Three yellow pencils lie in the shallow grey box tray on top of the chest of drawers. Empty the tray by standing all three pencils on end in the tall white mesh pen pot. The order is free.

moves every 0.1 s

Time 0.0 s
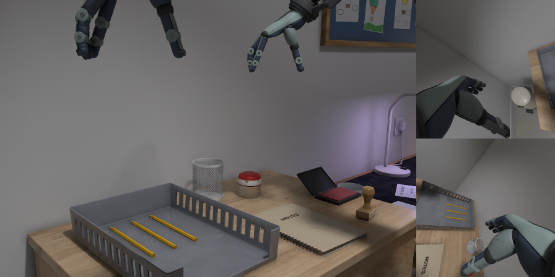C512 R537508469500600500400500508081t513490603i518589604m503590605r489590602e582453411 L480500368499600499600501493081t513510603i518411604m503411605r489410602e564460326

R501499499 L501499499
Rm500499500
Ri498500500m500484499r500491501
Ri496500500m500463488r500464495 L502500498
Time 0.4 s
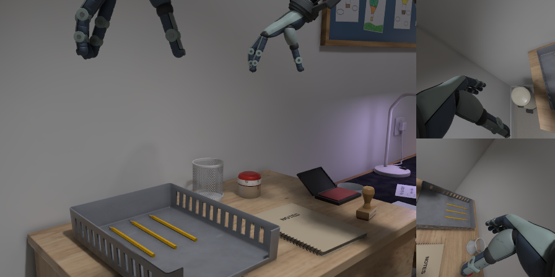C512 R537508469501600500400501508081t513490603i517589604m503580605r489584603e582453411 L480500369499600499600501492081t513510603i518411604m503411605r489410602e564460327

Ri496500500m501453468r502446473
Ri497500500m502464463r502456456
Rm501484473r502480460
Rm501496488r501497478
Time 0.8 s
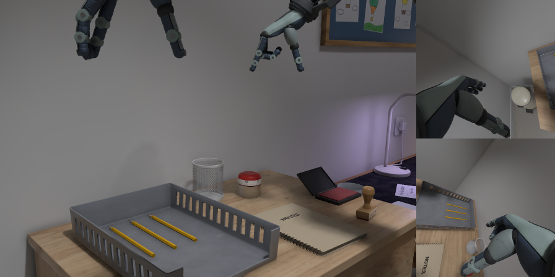C512 R537508469501600500400501508061t513490603i513589604m505537568r491534560e582453411 L480500368499600499600501493081t513510603i518411604m503411605r489410602e564460326

Rm500498494
Rm500500496r500500497
R498506497501497500500t500503501i500497501m500500497r500500499e500500501
R492515494502493501500t500507501i500493501e499500502
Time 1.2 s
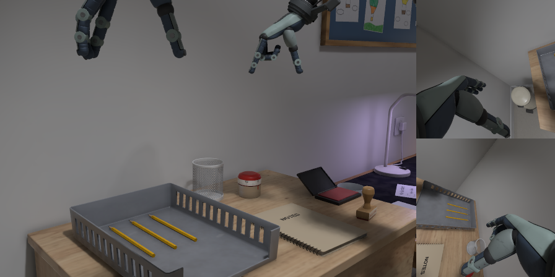C512 R536510469501600501400500505059t513491604i513587604m505537563r492534556e582452411 L480500368499600499600501493081t513510603i518411604m503411605r489410602e564460326

R484526490502490501500t500509499i500490498e490504503
R478536487502489501500t500511494i500490493
R473541484503488501500t500511489i500491489
R472542483503488501500t500511488i500491489
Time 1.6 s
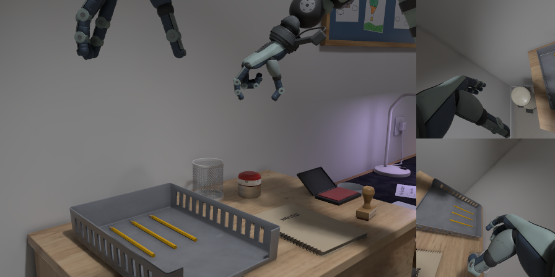C512 R527523464499600504400499490039t513504599i513574599m505537563r492534556e575456412 L480500369499600499600501493081t513510603i518411604m503411605r489410602e564460326

R473540482502489501500t500510491i500491493
R473539482502489502500t501510496i501490497
R473539482502489502500t500501500i500499500e476516506
R472539482503489501500t500509498i501491497m500500498r500500498e478516508
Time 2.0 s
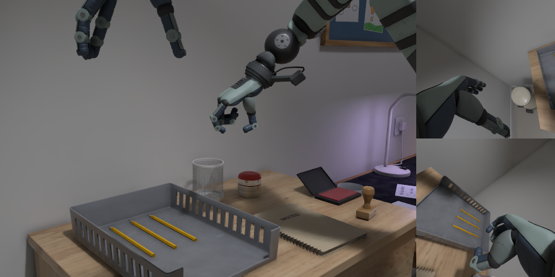C512 R513543456496600507404499472024t513514592i514564592m505537563r492534556e564462414 L480500368499600499600501493081t513510603i518411604m503411605r489410602e565460326

R472539482503488501500t500502499i500497499m500500499r500500499
R472540482503488501500i500497499
R474541484502488502500t501506498i501493498m500500499r500500499
R475543485502488502500t500499500i500501501m500500501r500500501
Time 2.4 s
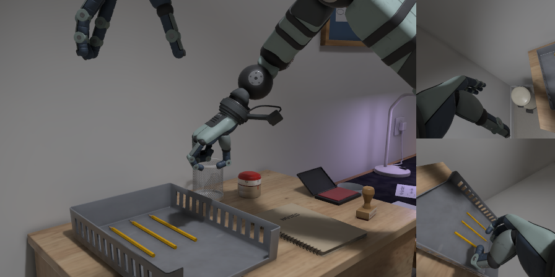C512 R502559451494599510410499457017t514518590i514559590m505537561r492534554e553471417 L480500368499600499600501493081t513510603i518411604m503411605r489410602e565460326

R478544487503488502500t500502500i500498500
R480546489503488501500t500497501i499504502
R484543492503488501500
R489537494502489501500
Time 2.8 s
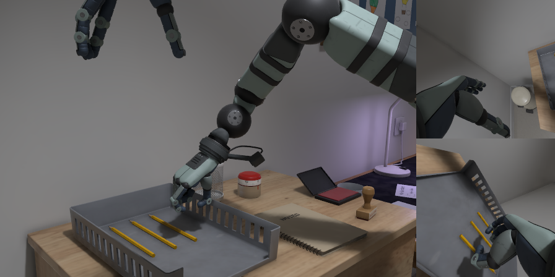C512 R493578447491599513419500441018t514518590i514560592m505537562r492534555e544485422 L480500368499600499600501493081t513510603i518411604m503411605r489410602e565460326

R495527496501493501500
R499518498501496501500i500501500
R500509499
R501503499
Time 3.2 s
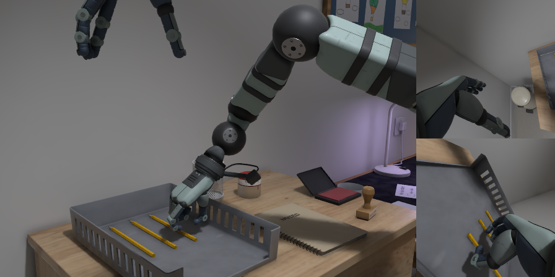C512 R491588446489599513424500435019t514517590i514561592m505537562r492534555e540492424 L480500369499600499600501493081t513510603i518411604m503411605r489410602e565460326

hold
hold
R501499499
hold
R502498498
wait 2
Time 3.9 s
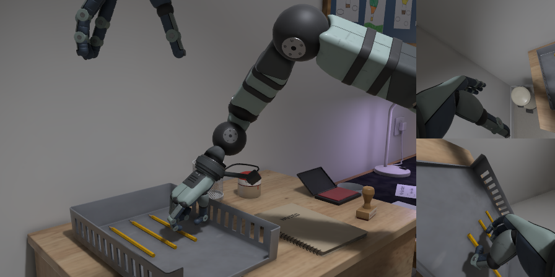C512 R491587446489598513424500435019t514517590i514561592m505537562r492534555e540492424 L480500368499600499600501493081t513510603i518411604m503411605r489410602e565460326

hold
hold
R502501500
R503503501
R503504501
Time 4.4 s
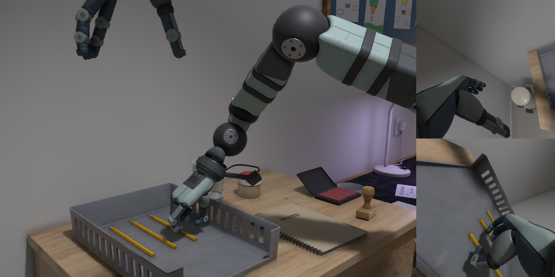C512 R492588446489599513424500435019t514517590i514561592m505537562r492534555e540492425 L480500368499600499600501493081t513510603i518411604m503411605r489410602e565460326

R502505500
R501505499e497507499
R501505499e497508499
R501505499
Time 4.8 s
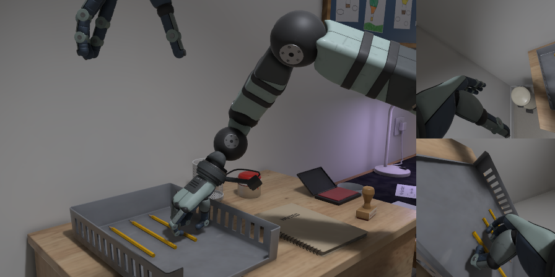C512 R492590446489598513424500435019t514517590i514561592m505537562r492534555e539495425 L480500369499600499600501493081t513510603i518411604m503411605r489410602e565460326

R501504499
R501505499
R501505499
R501505499
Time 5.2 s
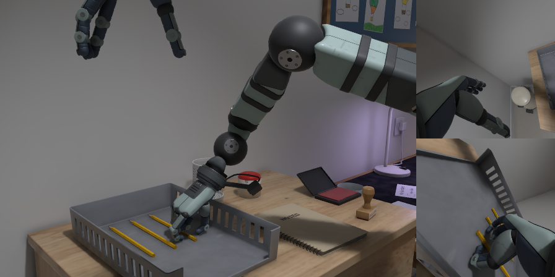C512 R492593446489599513424500435019t514517590i514561592m505537562r492534555e539497425 L480500368499600499600501493081t513510603i518411604m503411605r489410602e565460326

R501504499
R501498499
hold
R501499499
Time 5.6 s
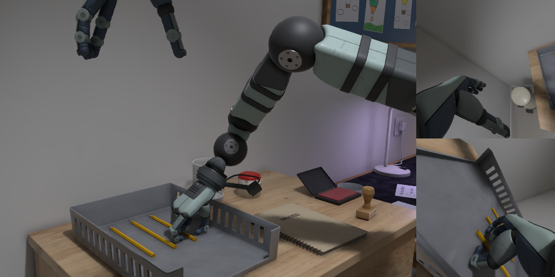C512 R492593446489598513424500435019t514517590i514561592m505537562r492534555e539497425 L480500368499600499600501493081t513510603i518411604m503411605r489410602e565460326

hold
hold
hold
Rt500502500i500498500
R501500499t501505500i501495500
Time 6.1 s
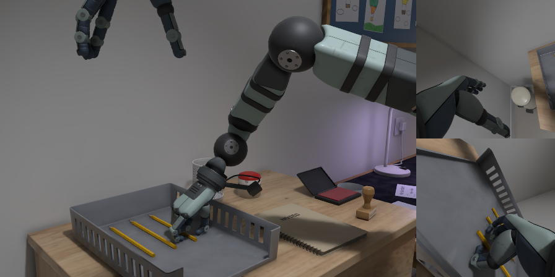C512 R492593446489598513424500435018t514518590i514561592m505537562r492534555e539497425 L480500368499600499600501493081t513510603i518411604m503411605r489410602e565460326

hold
Ri500495500
Rt500502500i500495500
Ri500495500
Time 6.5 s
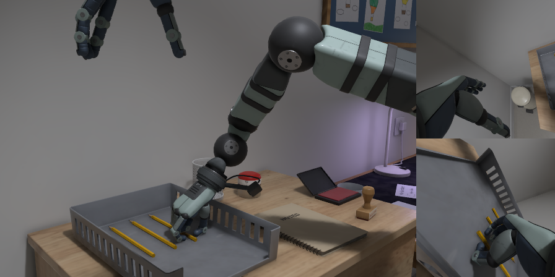C512 R492593446489598513424500435011t515523590i515555591m505537562r492534555e539497425 L480500368499600499600501493081t513510603i518411604m503411605r489410602e565460326

Rt500502500i501495500
Rt500503500i500495500
Rt500504500i500496500
Ri500496501
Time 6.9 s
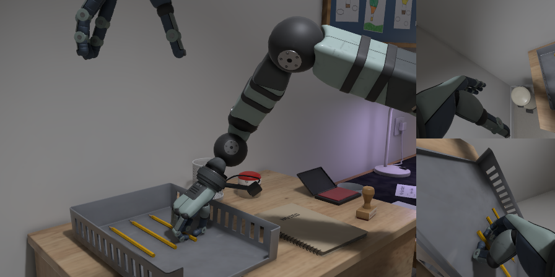C512 R492593446489599513424500435005t514526591i515549591m505537562r492534555e539497425 L480500368499600499600501493081t513510603i518411604m503411605r489410602e565460326

Rt500503500i500496501
Rt500503500i500496501
Rt500503500i501495500
Rt500504500i501496500
Rt500501499i500499499
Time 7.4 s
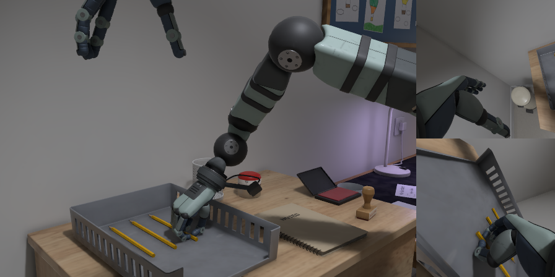C512 R492593446489598513424500435000t514529591i516545592m505537562r492534555e539497425 L480500368499600499600501493081t513510603i518411604m503411605r489410602e565460326

Rt500504498i500497498m500500499r500500499
Rm500500497r500500498
R501499499t501504498i501495498
R501495499m500500497r500500498
R501490499t501505498m500500498r500500498
R501483497496502500500t501506497i501494497m500500498r500500498
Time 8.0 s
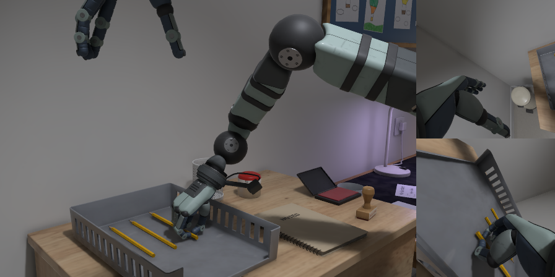C512 R492592446489599513424500435000t515529590i516544592m505537559r492534553e539495425 L480500369499600499600500493081t513510603i518411604m503411605r489410602e565460326

R502477494492504500500m500500497r500500498
R504470492488506499500t501505498i501496498r500500498
R507465491485508499500m500500497r500500498
R510462493483509499500r500500498
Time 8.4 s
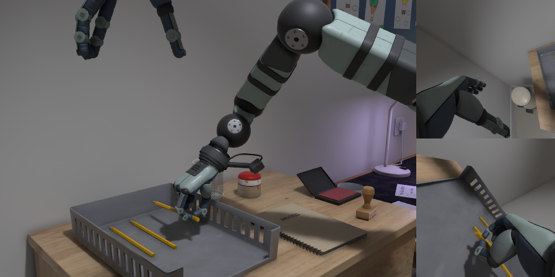C512 R493580443490599497418490443000t515529590i516544592m505537556r492534550e544488428 L480500368499600499600501493081t513510603i518411604m503411605r489410602e565460326

R511463496483509499500t500505498m500501498r500501498
R511463501483509499500e523479525
R510464505484508499500e529479531
R509465510484508499500e530484533
